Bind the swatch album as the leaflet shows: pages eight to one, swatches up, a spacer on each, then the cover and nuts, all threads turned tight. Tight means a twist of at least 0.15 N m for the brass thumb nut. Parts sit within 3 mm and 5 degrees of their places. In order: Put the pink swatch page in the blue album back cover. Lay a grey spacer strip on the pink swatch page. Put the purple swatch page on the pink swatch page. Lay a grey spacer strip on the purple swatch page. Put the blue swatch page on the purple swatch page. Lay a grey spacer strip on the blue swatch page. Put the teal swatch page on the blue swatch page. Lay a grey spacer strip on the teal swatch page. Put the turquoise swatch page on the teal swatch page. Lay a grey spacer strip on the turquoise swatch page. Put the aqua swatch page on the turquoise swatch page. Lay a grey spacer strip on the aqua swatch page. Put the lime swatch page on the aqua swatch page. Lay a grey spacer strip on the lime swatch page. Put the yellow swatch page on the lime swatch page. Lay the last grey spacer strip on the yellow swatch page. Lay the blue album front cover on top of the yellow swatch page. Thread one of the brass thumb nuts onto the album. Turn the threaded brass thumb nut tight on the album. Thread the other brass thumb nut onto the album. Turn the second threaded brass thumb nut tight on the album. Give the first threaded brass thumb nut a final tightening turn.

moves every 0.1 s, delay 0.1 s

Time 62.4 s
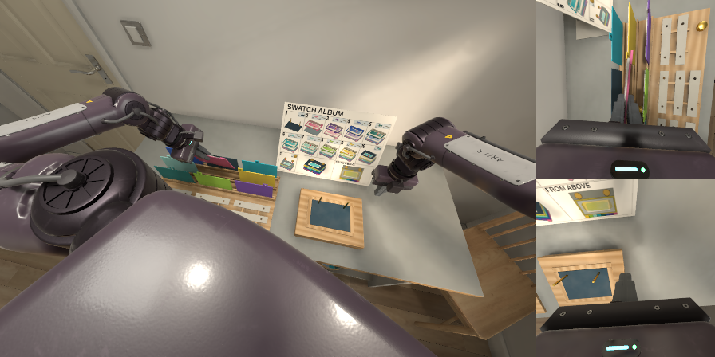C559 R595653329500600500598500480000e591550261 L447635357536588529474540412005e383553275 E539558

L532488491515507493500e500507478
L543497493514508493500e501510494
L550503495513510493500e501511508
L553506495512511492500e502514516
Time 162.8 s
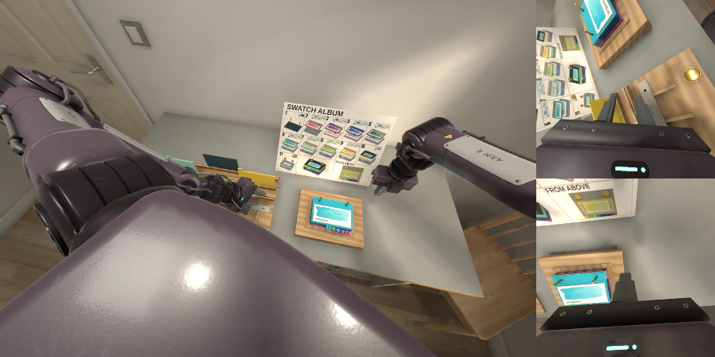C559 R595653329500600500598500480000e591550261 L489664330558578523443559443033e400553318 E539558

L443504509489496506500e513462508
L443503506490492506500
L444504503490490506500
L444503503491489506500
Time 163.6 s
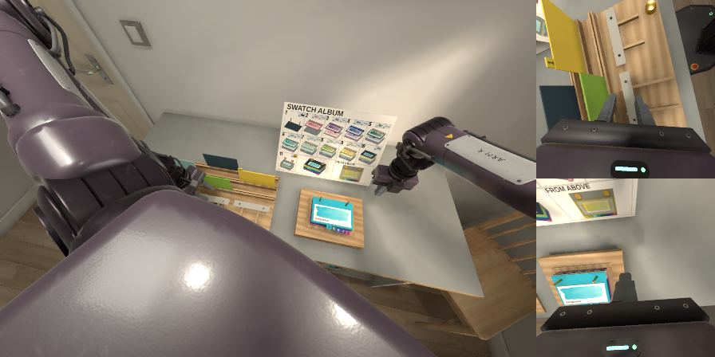C559 R595653329500600500598500480000e591550261 L437667335538592507457525413033e410527324 E539558

L443502501490488506500
L444502501490488506500
L445503501491489506500
L448506501492490506500
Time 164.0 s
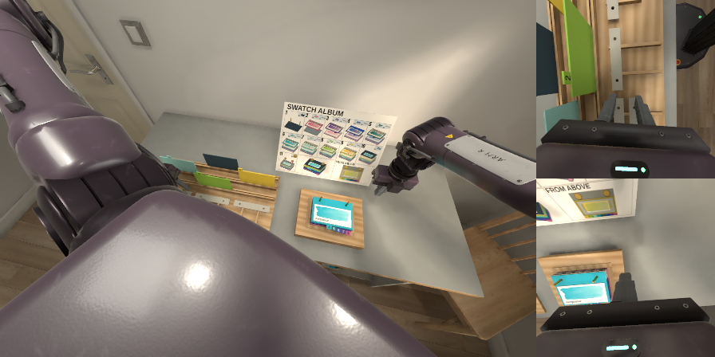C559 R595653329500600500598500480000e591550261 L412669336530596499471508404033e409528323 E539558

L453510501493491505500
L467515501496495503500
L481518501
L492512500
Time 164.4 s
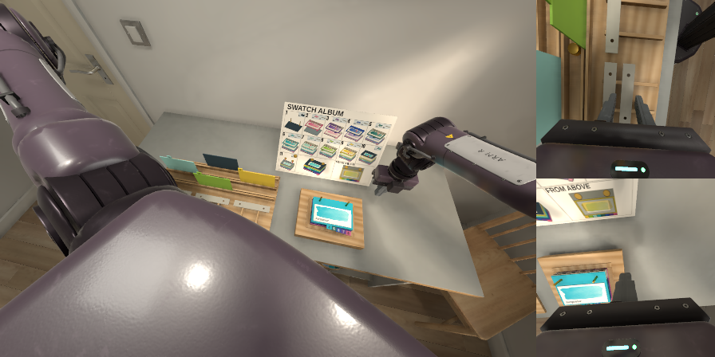C559 R595653329501600500598500480000e592550261 L398674337526597495479500402033e406534322 E539558

hold
hold
hold
hold
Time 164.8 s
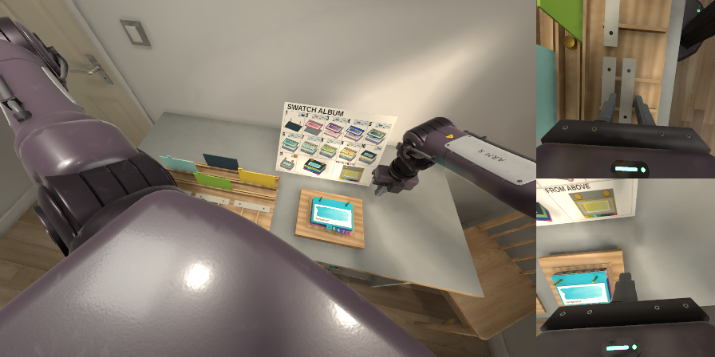C559 R595653329500600500598500480000e591550261 L396676337525597495479500402033e405538322 E539558

hold
L501505497500499500500
L502511495
L502513496500499500500
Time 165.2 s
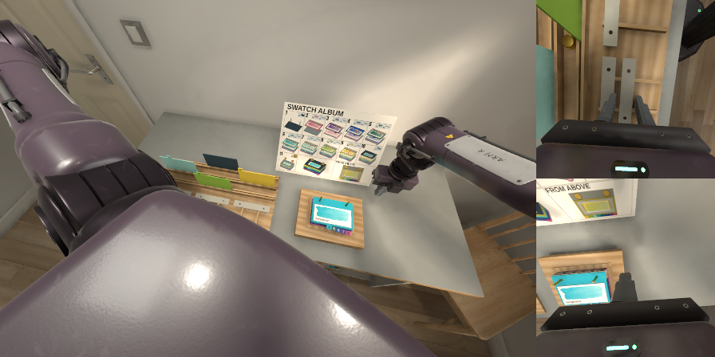C559 R595653329500600500598500480000e591550261 L397679337525597495480500402033e404540321 E539558

L501512497
L501509499
L501506499500500500467
L500503499
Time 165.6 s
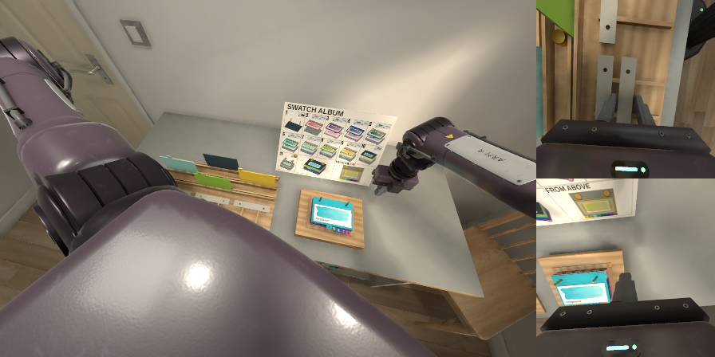C559 R595653329500600500598500480000e591550261 L397684337525597495481500402033e403544320 E539558

hold
hold
L500499498
hold
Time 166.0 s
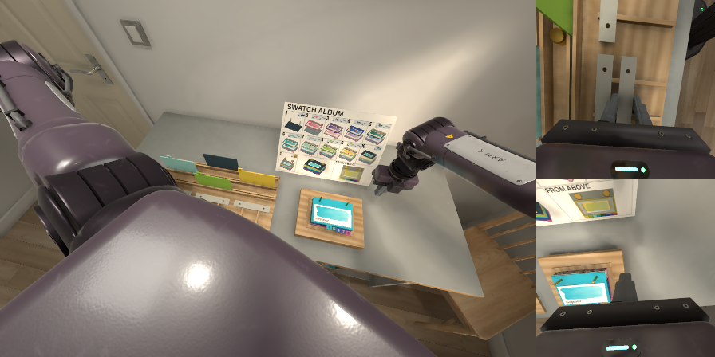C559 R595653329500600500598500480000e591550261 L397684337525597495481500402026e402544320 E539558

hold
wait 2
L501486499
L505474498
L522474494e513475509
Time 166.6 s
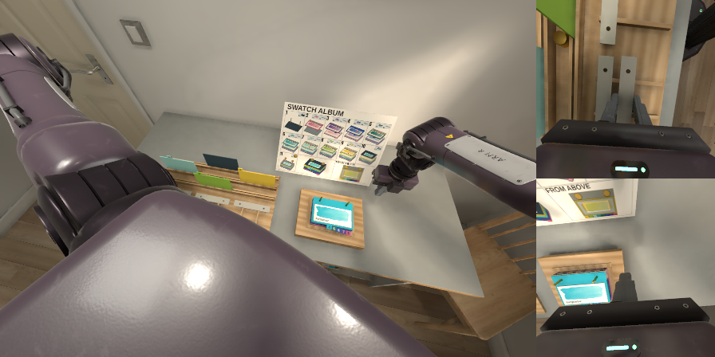C559 R595653329501600500598499480000e592550261 L398679336525597495481500402026e405539321 E539558

L541482490e514477508
L550488488
L553492488
L553493487
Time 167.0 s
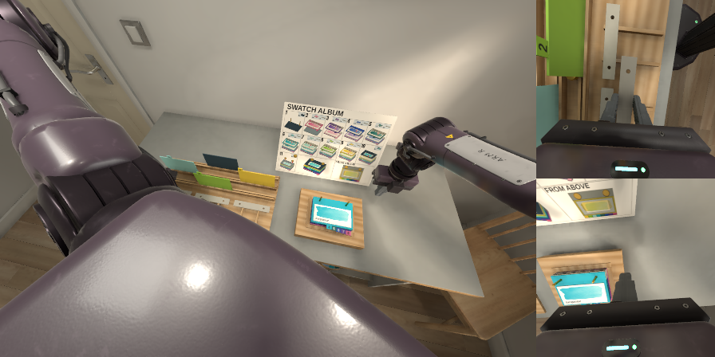C559 R595653329500600500598500480000e591550261 L418673332525597495481500402026e409530324 E539558

L553493487
L553493487
L554493486
L555493487
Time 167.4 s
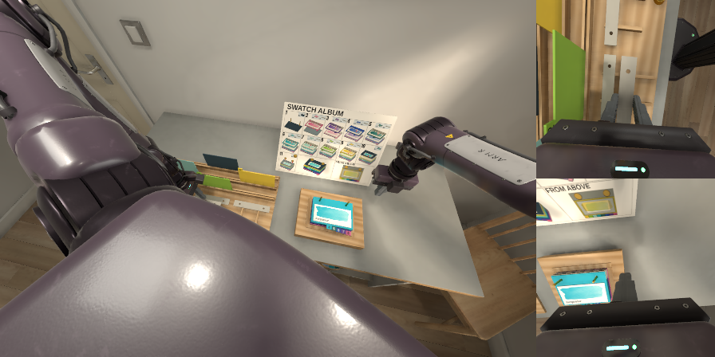C559 R595653329501600500598500480000e591550261 L438671328525597495481500402026e410528324 E539558

L554493487e496512501
L553493487e494519501
L553494487
L554493487
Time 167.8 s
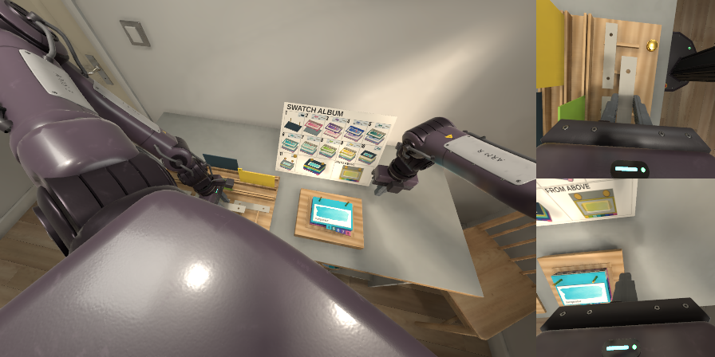C559 R595653329500600500598500480000e591550261 L465668322525597495481500402026e406537324 E539558

L553493487
L552493488e485584477
L552493488e502591479
L554493487
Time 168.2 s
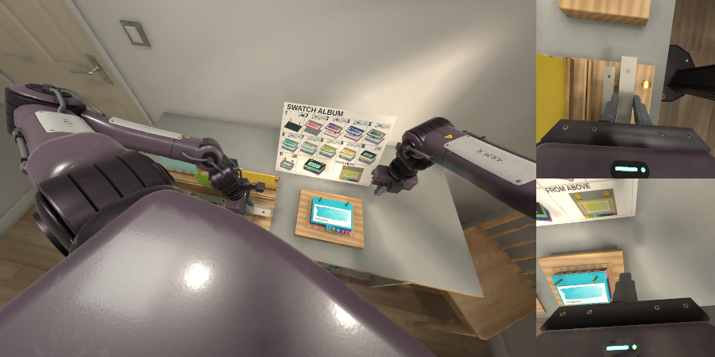C559 R595653329501600500598499480000e591550261 L489665318526596495481500402026e402569316 E539558

L554493487
L555493488e550558506
L555494490e557538517
L555494495e560520525
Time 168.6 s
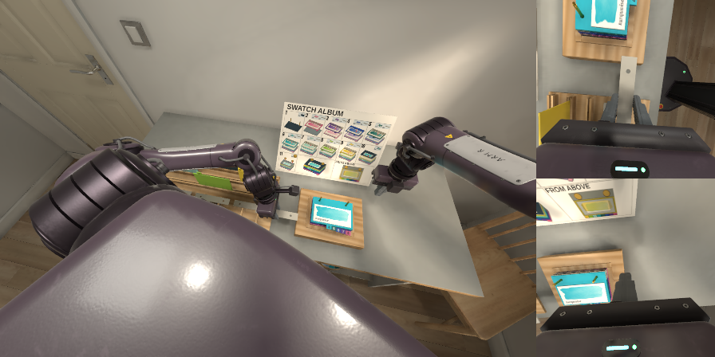C559 R595653329500600500598500480000e591550261 L510663314526597495481500402026e415591315 E539558

L554494501e560507527
L554495508e558498526
L553496514e556491524
L551496518e553484522
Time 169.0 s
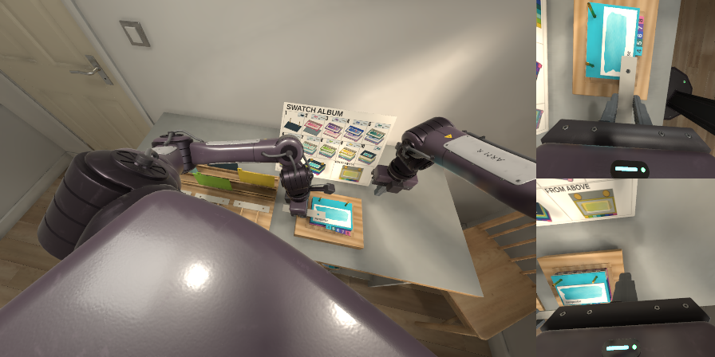C559 R594653329501600500598500480000e590550261 L536661317525597495481500402026e445595329 E539558

L550496521e550484516
L548496522e548490507
L542498519e543495501
L528505512
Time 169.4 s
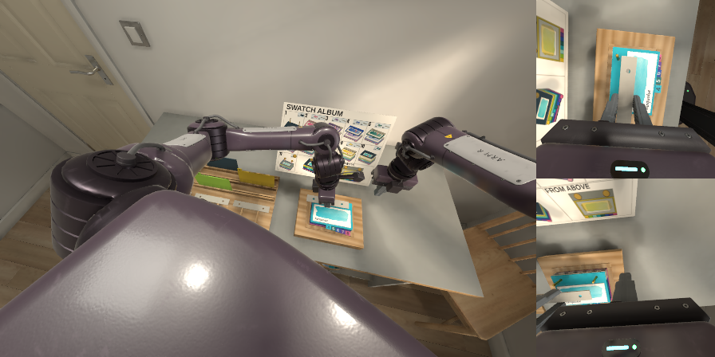C559 R594653329500600500598500480000e590550261 L554660326525597494481499402026e461590333 E539558

L514511505
L505508501
L500503499
hold
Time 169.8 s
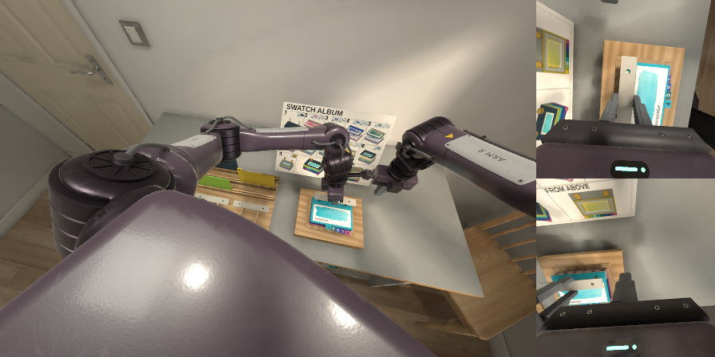C559 R594653329501600500598500480000e591549261 L561663328525597495481500402026e469590332 E539558

hold
L500499500
L500499500500501500500
L500500499
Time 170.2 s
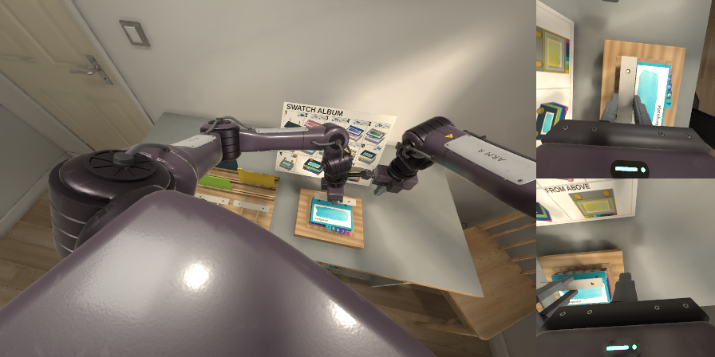C559 R594653329500600500598500480000e590549261 L560664329525597495480500402026e469590332 E539558

L500502499
L499503499
L499503499
L499502499
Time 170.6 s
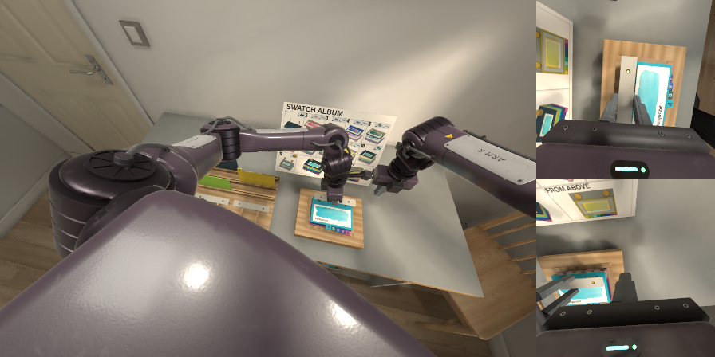C559 R594653329500600500598500480000e590549261 L560665329525597495480500402026e469591332 E539558

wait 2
L500499498
L500500498
L500505498
L500510499
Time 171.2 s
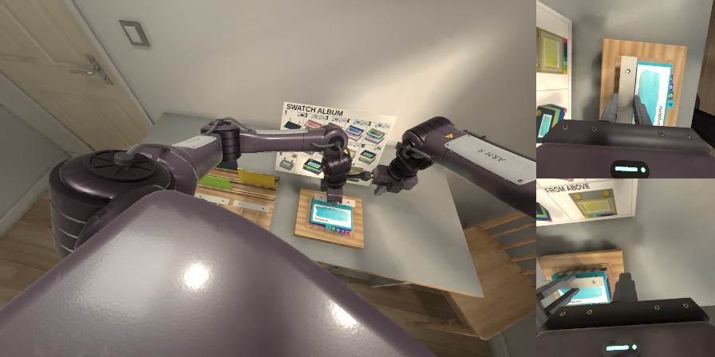C559 R594653329500600500598500480000e591549261 L561666329525597495480500402026e469591332 E539558

L499513499
L499517499500499500510
L501507499500499500508
hold
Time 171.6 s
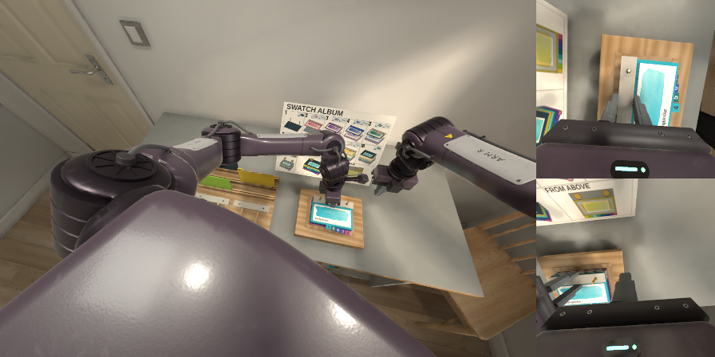C559 R594653329500600500598500480000e590550261 L561670329525597495481500402026e469592331 E539558

hold
hold
hold
hold
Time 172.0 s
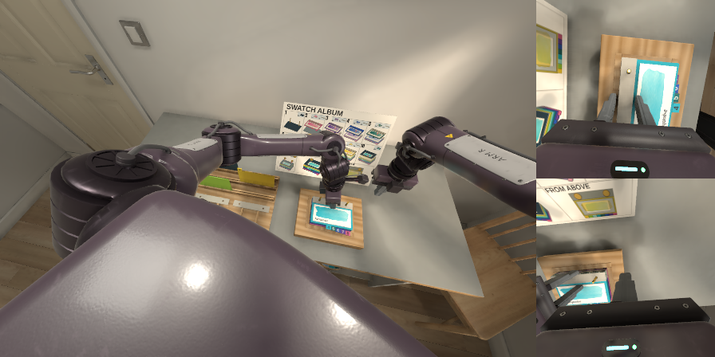C559 R594653329500600500598500480000e590549261 L561670329525597495481500402034e469592331 E539558

hold
L499487499
L497474499500500500497
L485470502
L470474505e476484513
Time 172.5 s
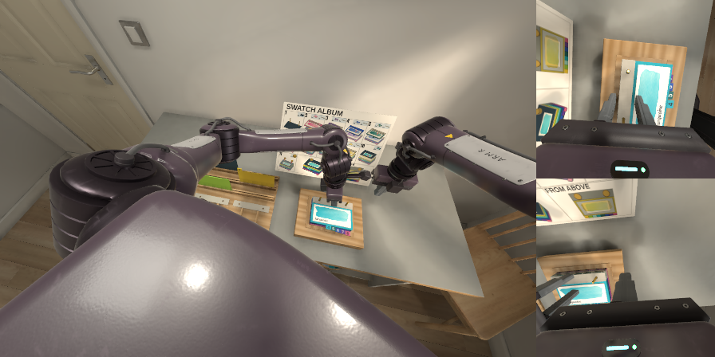C559 R594653329500600500598500480000e590549261 L558662329525597495481500402034e466590333 E539558

L458481507e464481514
L451487508e456485508
L447491508e453487503
L447492509
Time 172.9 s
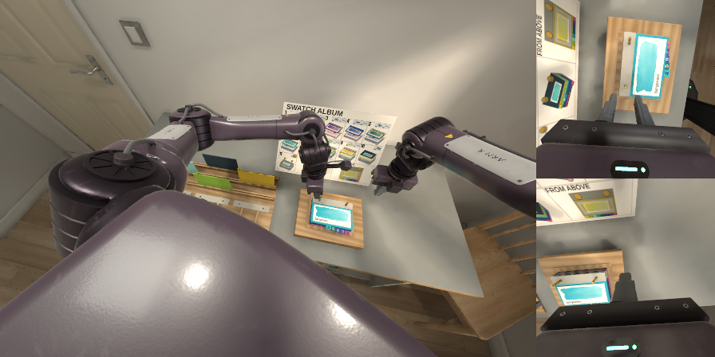C559 R594653329500600500598500480000e591550261 L538656333526597495481500402031e446583336 E539558

L448492508
L449492508499501501500
L449493508
L449494509
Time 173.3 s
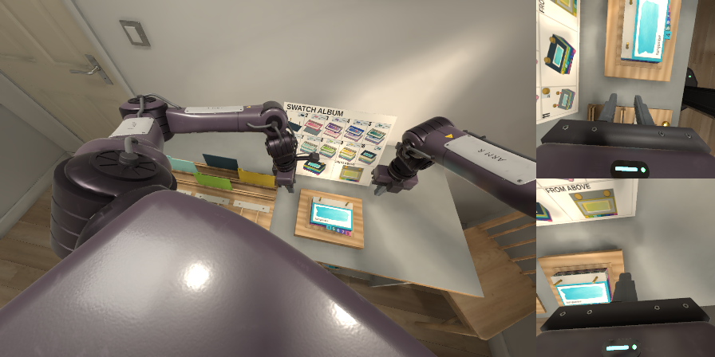C559 R594653329500600500598500480000e591550261 L515652337525597494480499402031e425574333 E539558

L448495509
L448496509
L448497509
L448497510
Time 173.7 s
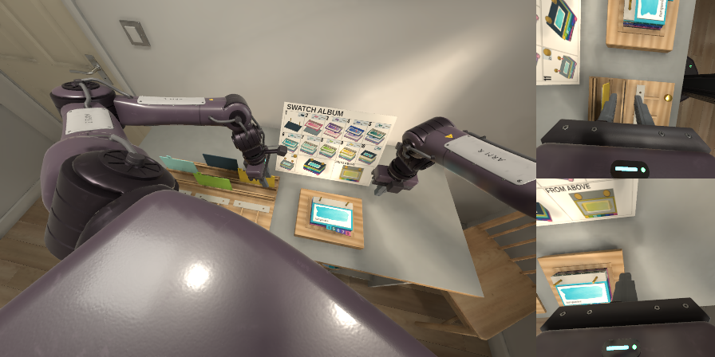C559 R595653329500600500598500480000e591550261 L492651341525597494480499402031e408560325 E539558

L448497510
L448498509
L448498509
L448498510
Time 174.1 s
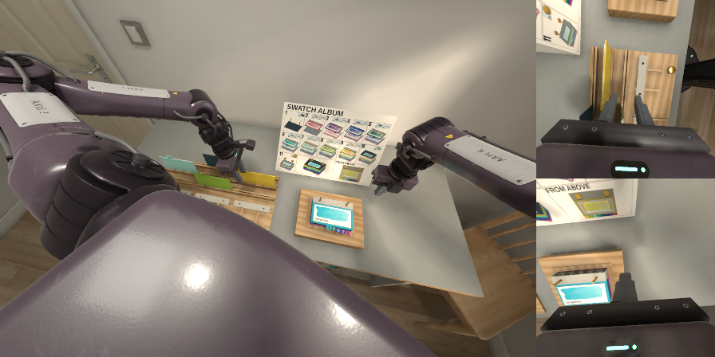C559 R595653329500600500598500480000e591550261 L469650346525597494480499402031e398543315 E539558

L448498510
L448498510
L448498510
L448498510
